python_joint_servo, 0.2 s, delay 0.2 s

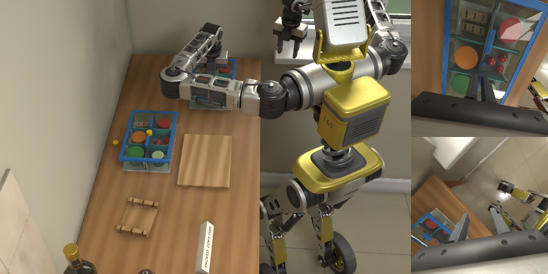R joints 99 25 -82 112 -78 98 145, 351 -47 171, 1 0 -100, -83 -55 0, 48. L joints 89 50 -90 105 89 -89 22, 439 215 78, 1 0 -100, -53 -85 0, 9. Torso joints 398. Base. Camera -888 872 1305, 63 -30 -72, -44 -90 -2
right.servo_j([1.730, 0.438, -1.439, 1.955, -1.363, 1.703, 2.525])
right.gripper.move(0.048)
left.servo_j([1.555, 0.880, -1.571, 1.828, 1.555, -1.555, 0.391])
left.gripper.move(0.009)
torso.move(0.398)
base.move(0.000, 0.000, 0.000)

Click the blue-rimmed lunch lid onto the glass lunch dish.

right.servo_j([1.730, 0.434, -1.440, 1.941, -1.362, 1.705, 2.514])
left.servo_j([1.515, 0.875, -1.591, 1.816, 1.523, -1.513, 0.386])
left.gripper.move(0.000)
torso.move(0.396)
